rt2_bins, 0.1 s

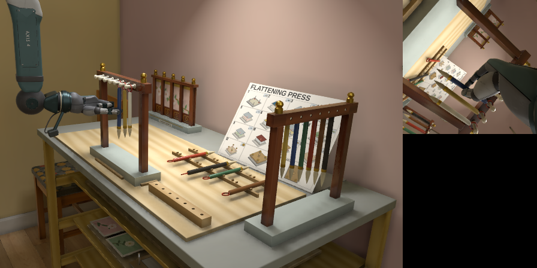R 490 402 205, 98 16 -9, -16 99 -1, 1, tips 15 35 124, 16 57 126, 6 45 63. Base. Camera 1074 -568 462, -30 91 -28, 95 32 5

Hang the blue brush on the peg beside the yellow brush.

0 128 128 128 128 128 128 250 128 125 129 128 131 128 128 128 128 128 128 128
